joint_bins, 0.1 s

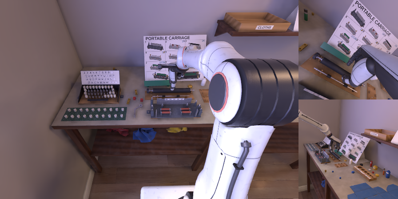R joints 2 14 103 -5 31 -11, 702 2 75, 0 0 -100, 100 0 0, 24, tips 21 35 177, 21 99 178, 9 61 105, -14 57 94, -30 56 85. Torso joints 409. Base. Camera 23 155 628, 71 -2 -71, -2 -100 0

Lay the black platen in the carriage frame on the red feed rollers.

128 128 128 128 128 128 46 128 128 128 128 128 128 128 128 128 128 128 128 128 128 128 128 128 128 128
